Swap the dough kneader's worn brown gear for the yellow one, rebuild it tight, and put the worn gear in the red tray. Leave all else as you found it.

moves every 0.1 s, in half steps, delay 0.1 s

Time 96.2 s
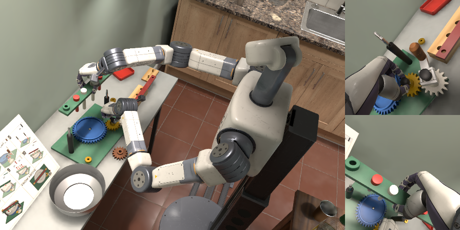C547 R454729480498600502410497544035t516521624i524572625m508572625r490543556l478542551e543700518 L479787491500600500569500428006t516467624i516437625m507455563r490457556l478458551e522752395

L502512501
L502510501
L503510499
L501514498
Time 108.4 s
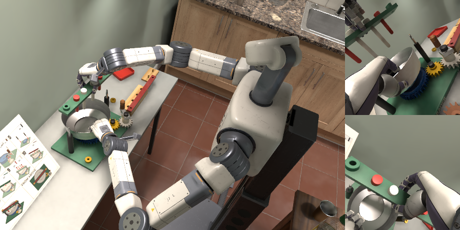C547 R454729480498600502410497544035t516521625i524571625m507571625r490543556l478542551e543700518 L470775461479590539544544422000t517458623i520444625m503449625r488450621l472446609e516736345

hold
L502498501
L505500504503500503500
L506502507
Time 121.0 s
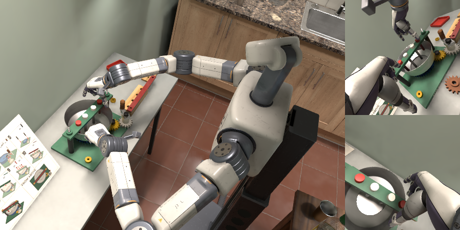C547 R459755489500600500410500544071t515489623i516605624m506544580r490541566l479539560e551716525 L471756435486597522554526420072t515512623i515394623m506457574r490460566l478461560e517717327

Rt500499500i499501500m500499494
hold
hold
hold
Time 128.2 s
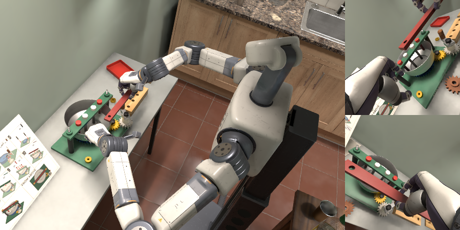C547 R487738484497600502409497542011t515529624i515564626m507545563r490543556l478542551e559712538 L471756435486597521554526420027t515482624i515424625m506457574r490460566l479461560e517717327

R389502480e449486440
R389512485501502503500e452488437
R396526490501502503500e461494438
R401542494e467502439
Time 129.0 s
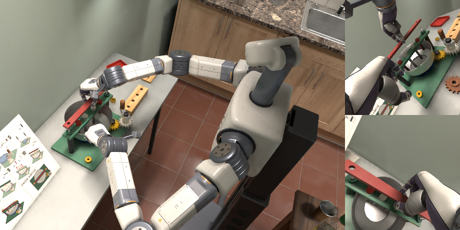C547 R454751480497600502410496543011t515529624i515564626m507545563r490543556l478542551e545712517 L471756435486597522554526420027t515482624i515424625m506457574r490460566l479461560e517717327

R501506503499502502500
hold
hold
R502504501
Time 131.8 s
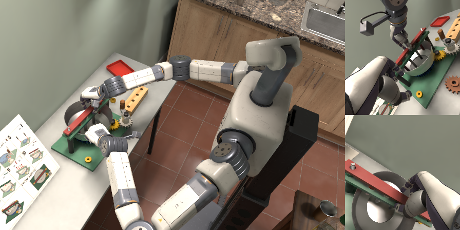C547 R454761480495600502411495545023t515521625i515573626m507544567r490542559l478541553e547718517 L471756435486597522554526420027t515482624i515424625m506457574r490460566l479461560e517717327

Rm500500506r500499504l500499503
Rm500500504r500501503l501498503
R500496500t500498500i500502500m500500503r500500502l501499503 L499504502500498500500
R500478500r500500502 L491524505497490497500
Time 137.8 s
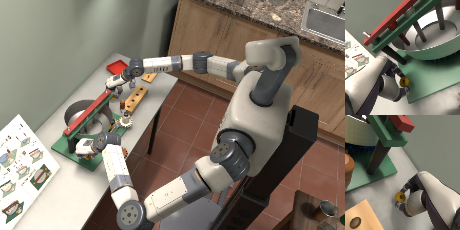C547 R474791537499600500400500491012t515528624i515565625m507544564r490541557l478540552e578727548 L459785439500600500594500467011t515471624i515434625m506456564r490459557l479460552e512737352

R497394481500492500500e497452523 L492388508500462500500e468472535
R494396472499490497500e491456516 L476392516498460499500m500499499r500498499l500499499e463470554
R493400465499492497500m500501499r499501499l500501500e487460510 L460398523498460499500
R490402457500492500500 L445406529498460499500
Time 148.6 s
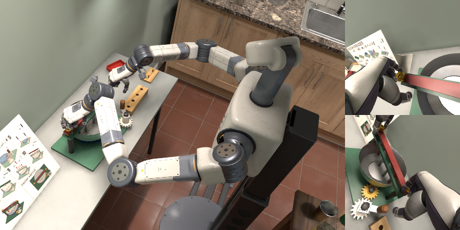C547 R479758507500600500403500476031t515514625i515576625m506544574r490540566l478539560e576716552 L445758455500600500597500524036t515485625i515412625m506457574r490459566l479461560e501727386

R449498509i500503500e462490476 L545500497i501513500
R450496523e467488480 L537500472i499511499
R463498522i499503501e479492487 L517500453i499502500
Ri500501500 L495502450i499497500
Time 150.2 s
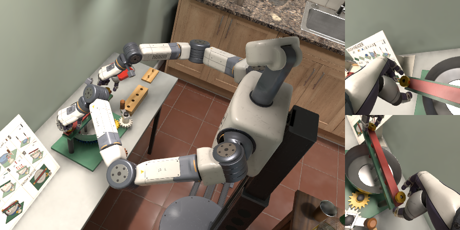C547 R469758510500600500403500476032t515514625i515579625m506544574r490540566l478539560e569714547 L440758450500600500597500524031t515485625i515421626m506457574r490459566l479461560e500726382

hold
R500500500
hold
L500500500
R508500501
R526498506
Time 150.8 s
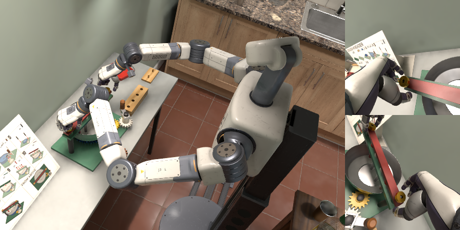C547 R469758510500600500403500476032t515514625i515579625m506544574r490540566l478539560e569714548 L440758450500600500597500524031t515485625i515421626m506457574r490459566l479461560e500726382

R532498517
R523500533
R522502537i500495500
R532502528i500492500
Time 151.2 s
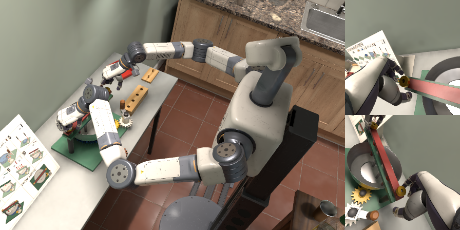C547 R474757515500600501403500476035t515514625i515586625m506544574r490540566l478539560e575714552 L440758450500600500597500524031t515485625i515421626m506457574r490459566l479461560e500726382

R539502505i500491500 L510498502
R540500482i501490500 L528496505
R528500459 L533498516
R508500445i502496500 L523500529
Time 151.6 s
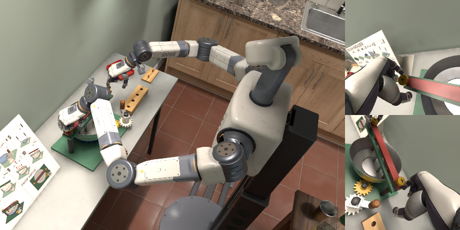C547 R481758515500600500403500477031t515514625i514576625m506544574r490540566l478539560e579715554 L443758451499600500597501524033t515485625i515418626m506457574r490459566l479461560e501727382

R481502451i500501500 L520502534
R462502471i500504501 L531500530i501510500
R461500501 L541500510i500513500
R472498525i500503500e483488493 L545500486i499515499
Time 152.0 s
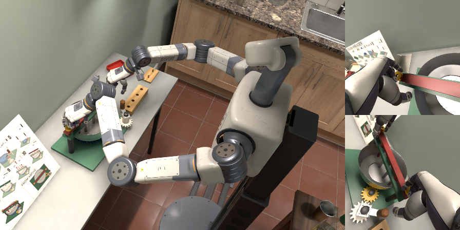C547 R476758507500600500403501476031t515514625i515577626m506544574r490540566l478539560e573716550 L447758456499600500597501524035t515485625i516414626m506457574r490459566l479461560e502728385

R487496542 L529500460i499510499
R499498549i498500499 L507500447i499502500
R513500548i498495499 L482502456i500496501
R530502536i498492500 L462502476i500495501
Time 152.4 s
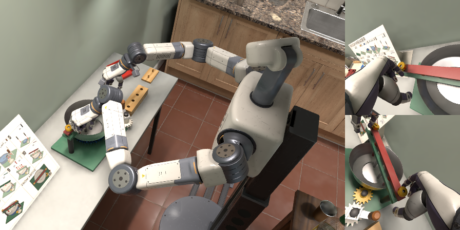C547 R474758515500600500403500476036t515514625i515586625m506544574r490540566l478539560e574714551 L450758447500600500597500524030t515485625i515425625m506457574r490459566l479461560e503730377

R541502510i500490500 L461498501i500496500
R543502485i501490500 L470496525
R529500462 L488498540e492484540
R505502446 L498498551
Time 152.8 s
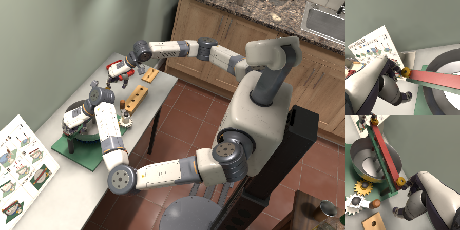C547 R482758513500600500403500476031t515514625i514576625m506544574r490540566l478539560e579715554 L444758450500600499597500525034t515485625i513415625m506457574r490459566l479461560e501728381

R482502456i501501500 L513500547i503506500
R464502472i500503501 L531500534i503510500
R461498499i500503501 L543500511i502512500
R471498523i500503500 L543500485i500513500
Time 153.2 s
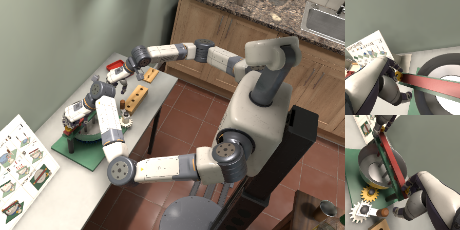C547 R476758507500600500403501476031t515514625i515576625m506544574r490540566l478539560e573716550 L447758457500600500597500524034t515485625i516416625m506457574r490459566l479461560e502728386

R485498541 L529500460i499508500
R496500552i498502500 L506502448i499500500
R512500550i498497500 L483502458i499496500
R532502537 L465500475
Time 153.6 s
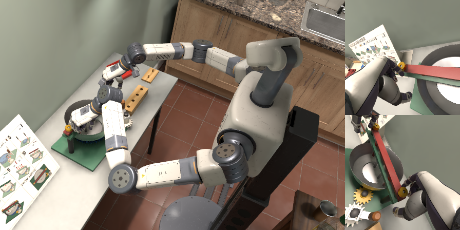C547 R473758513500600500403500476036t515514625i515586626m506544574r490540566l478539560e574715551 L451758448500600500597500524029t515485625i515425625m506457574r490459566l479461560e503730377

R543500511i500492500 L461498499i500496500
R542500487i501490500 L470498525i500498500
R529500462i502491499e510500506 L485500541
R508502445i502494499e490500494 L499500549
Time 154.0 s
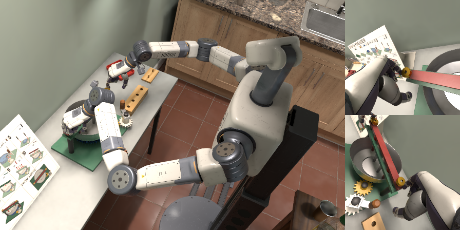C547 R481758515500600501403500477032t515514625i513578625m506544574r490540566l478539560e579715554 L444758449500600499597500525033t515485625i513417625m506457574r490459566l479461560e501728382

R485502448 L516500545i502506500
R463502470i500503501 L532502533i502510501
R461500499i500504501 L543500511i502512500
R473498523i500504501 L545500486i500513500e504510476
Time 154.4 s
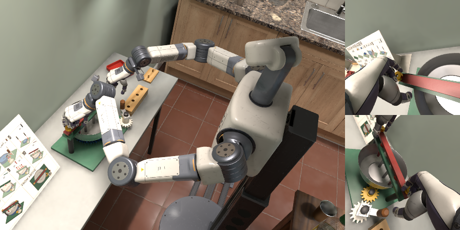C547 R476758507500600500403501476030t515514625i515575625m506544574r490540566l478539560e573715550 L447758456500600500597500524035t515485625i516415626m506457574r490459566l479461560e502729386

R487496542i499505500 L529500460i499509499e502506458
R498498553i498503500 L506502448i499502500
R512500550i498497500 L483502456i499497500
R531504534i498493500 L465502475i499495500
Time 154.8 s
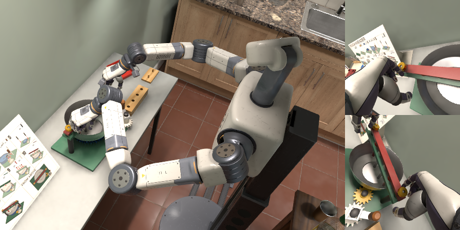C547 R473758514500600500403500476036t515514625i515586626m506544574r490540566l478539560e574715551 L451758448500600500597500524029t515485625i515425625m506457574r490459566l479461560e502730377

R545502512i499491500 L461498499i500496500
R550502488i501490500 L470498525
R535500462i502492500 L487498542
R508502443 L499500549
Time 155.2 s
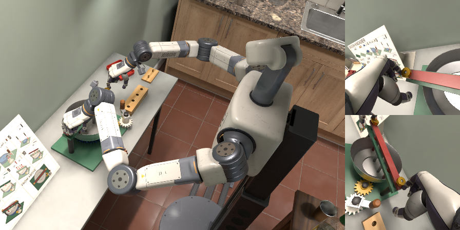C547 R482758515500600500403500476032t515514625i514578625m506544574r490540566l478539560e580715555 L444758449500600500597500525033t515485625i513417625m506457574r490459566l479461560e501728382

R477502450i501501500 L513500547i502506500
R457502467i500503500 L533502535i502510500
R447498498e457490474 L546500510i501512500
R446498521i500502500 L552500485i500512500
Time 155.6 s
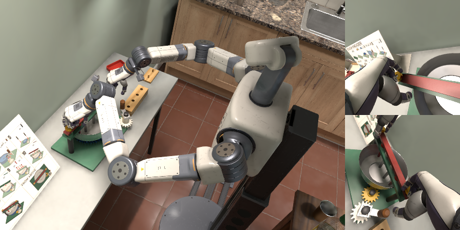C547 R476759506500600500403500476032t515514625i515578625m506544574r490540566l478539560e572716549 L447758457500600500597500524034t515485625i516417625m506457574r490459566l479461560e502729386

R456496527 L534500460e503508456
R476500516 L505500446i499498500
L476502447
L457500467i500496500
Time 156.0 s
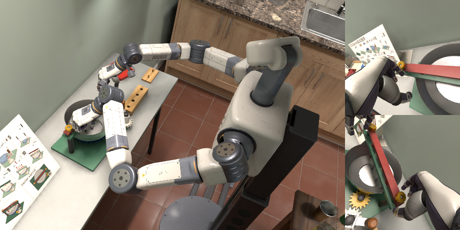C547 R469758510500600500403500476032t515514625i515579625m506544574r490540566l478539560e569714547 L452758448499600500597501524030t515485625i515424625m506457574r490459566l479461560e503730376

L445500497i500498500
R501500503 L443498524
L455500531
L477500519
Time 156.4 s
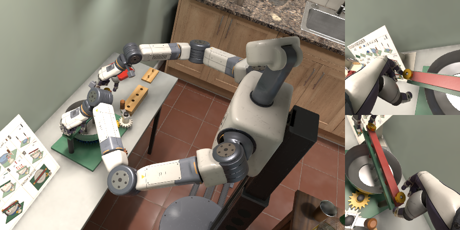C547 R469758510500600500403500476032t515514625i515579625m506544574r490540566l478539560e569714547 L441758449500600500597500524031t515485625i515421625m506457574r490459566l479461560e501727382

hold
hold
hold
hold
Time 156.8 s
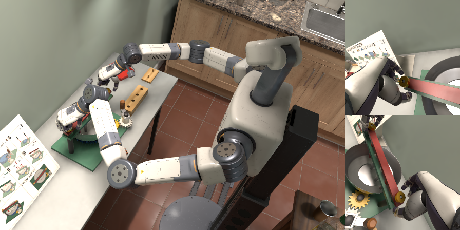C547 R469758510500600500403500476032t515514625i515579625m506544574r490540566l478539560e569714547 L440758450500600500597500524031t515485625i515421625m506457574r490459566l479461560e501727382

Rt500505500i500495500 L497500501t500495500i500505500
R500500500 L497500501
R499500497t500506500i500495500 L496500500t500495500i500505500
R500500496t500505500i500496500 Lt500499500i500501500
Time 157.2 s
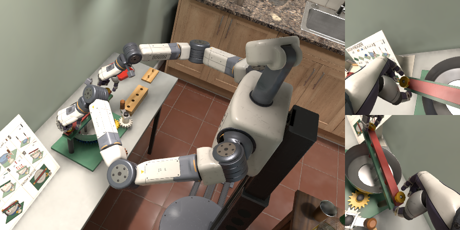C547 R469758510500600500403500476026t515518625i515575626m506544574r490540566l478539560e569714547 L439758450500600500597500524025t515481625i515425625m506457574r490459566l479461560e501727383

Rt501507499i501492499m500500499r500500499 Lt501493499i501507499m500500499r500500499l500500499
Rt500501500i500498500m500500501r500499500 Lt500497500i500503500m500500501l500501500
Rt501509498i501491498m500500499r500500498l501500499 Lt501492499i501508499m500500499r500500498l500500499
Rt500503500i499497500m500500501r500500501l501500500 Lt500497500i500502500m500500501r500501500l500500501
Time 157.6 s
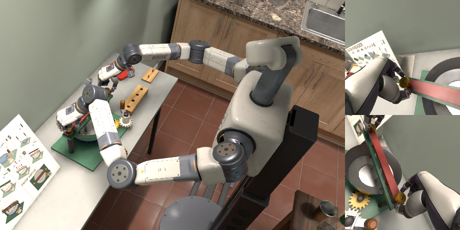C547 R469758510500600500403500476018t515523624i516570625m506543574r490540566l478539560e569715547 L439758450500600500597500524018t515477624i515430625m506457574r490459566l479461559e501727383

Rt500504500i499497500 Lt500497500i500503500
Rt500504499i500496499m500500501r500500501 Lt499502500i499498500r500500501
Rt501515496i502485496m500500497r500500497l500500498 Lt501491498i501509498m500500498r500500499l500500499
Rt503525491i504476491 Lt502479494i503520494m500500497r500500497l501500497
Rt503525491i504476491m500500497r500500497l501500497 L500500500500508500500t503473491i504526491m500500497
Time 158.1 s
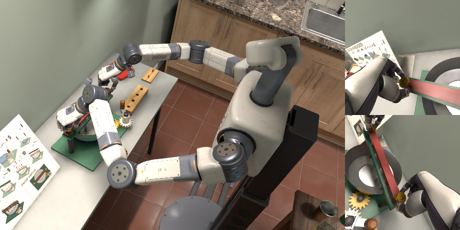C547 R469758510500600500403500476012t515528624i516566625m506543572r490540564l479539558e569715547 L439758450500600500597500524012t516472624i516434624m506457573r490460565l479461559e501727383

R500500500500502500500t503527491i504475491m500500497r500500497l501500497 L500500500501546498500t502474491m500500497r500500497l501499497
Rm500500497r500500497 L500500500501588498500m500500497r500500497e498492426
R498500499500504500500m500500497r500500497l500500498 L500500500500610500500m500500497l500500498
R499500497500504500500i502475490m500500497r500500497l500500498 L500500500500614500500t504474491i502524491m500500497r500500497l500500498
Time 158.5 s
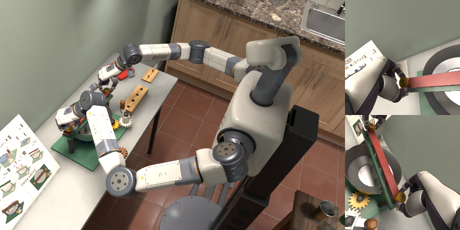C547 R469758510500600500403500478011t515528624i518565625m506544568r490540561l479539555e569715547 L439758450500600499597499474011t514471624i517435625m506457569r490460561l479460556e501725371

R501500498500504500500 L500500500502608501500m500500497l500500498e500480448
R500500500500504500500m500500497r500501498l500501498 L500500500503602499500
R499500502500504500500 L498500499503598499500t504474490m500500497r500499498l500499498
R499500502500504500500 L498500499503596499500
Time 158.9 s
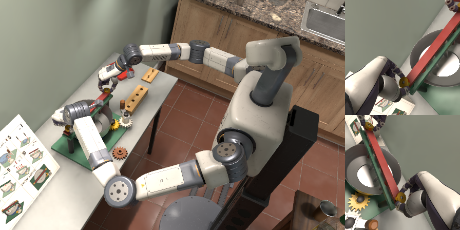C547 R469758510500600500402500480011t515528624i516565625m506544565r490540558l479540553e569715547 L439758450500600499554499416011t516471624i515434624m507457566r490460559l479460553e500721365

Rm500501498r500501498l500501499 L498500499501596498500
R500500500500504500500 L500500500500602500500m500499498r499499499l500499498
Rt503520494i502481494r500501499 L499500502500598500500t500481494i503519494m500499499r500499499l500499499
R500500500500502500500t501507498i501493498m500499501r500500501 L501500503501564498500t500493498i501507498l501500500
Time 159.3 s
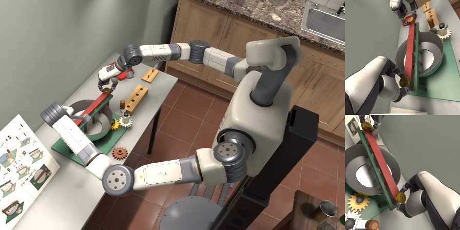C547 R469758510500600500402500483012t515528624i516565625m506545563r490541556l478541552e569715547 L439758450500600500488500401011t517471624i515434625m507456563r490459557l478458551e497717377

Rt500499500i500501500r500499501l500499501 L501500503501526498500t499501500i500499500m500501501r500501501l500501501
Rt500497500i501503500 L500500500500506500500t499502500i500496500r500501501
Rt500495500i501504500 Lt499504500i500495500
Rt500492500i500507500m500500505r500500503l501499502 Lt498508500i500492500m500500505r500500502l500500502
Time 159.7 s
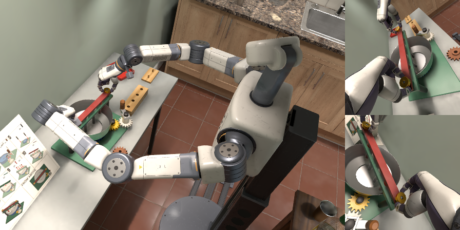C547 R469758510500600501401500483016t515525624i516569625m506543564r491540558l478540552e569715547 L439758450500600500477500403016t517474624i515431625m507457564r490460558l478459552e496715381

Rt500494500i499505500m500500506r500499504l501498503 Li500496501m500500506r500500506l501502503
Rt500497500m500500506l501499505 Lt499504500m500500506l501501505
Rm500500505r499501504l500500504 L500500500498492499500m500500506r500501503
R500500500m500500504r499501504l500500502 L501500498498458499500r500500502l500500503
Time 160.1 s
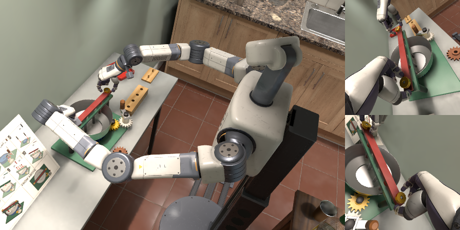C547 R469758510500600500401500483024t515519624i515574625m506543571r490540562l479539557e569715547 L439758450500600500479500402024t516481624i515426626m507457571r490460563l479461557e496715381

R500500500500498500500l500500502 L501500498500422500500r500500502e513526415
R500500500500496500500r500500502 L502500496502402501500l500500502
R501498498500496500500 L503500499502398501500r500500502e525544445
R500500500500496500500r500500501 L503500503502398501500e528562484
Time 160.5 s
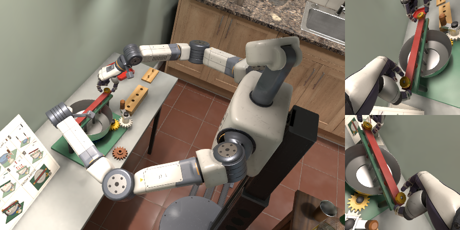C547 R469758510500600500402500481024t515519624i515574625m506543574r490540565l479538559e569715547 L439758449500600499539499408024t516481624i515426626m507457574r490460565l479461559e500721367

R499502502500496500500 L500500504500396500500
R499502502500496500500 L499500502500394500500
R500498500500496500500 L498500499500390500500
R500498500500496500500 L500500500500384500500
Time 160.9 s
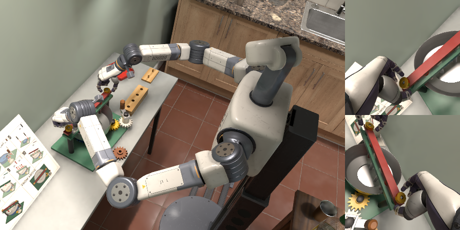C547 R469758510500600500402500478024t515519624i515574625m506543574r490540566l479538559e569715547 L439758450501600500591500459024t516481624i515426626m507457574r490460566l479461559e503729370

R500500500500496500500 L500500500497384501500
R499502502t500502500i500499500 L499500502497400501500t499498500i500503499
R498502504t501510499i501491499m500500499r500500499l500501499 L499500502497442501500t500490499i501511498m500500499r500500498l500500499
R497500503t500503500i500498500m500500501r501500500l500501500 L501500498498480499500t500497500i501504500m500500501r499500500l501500500
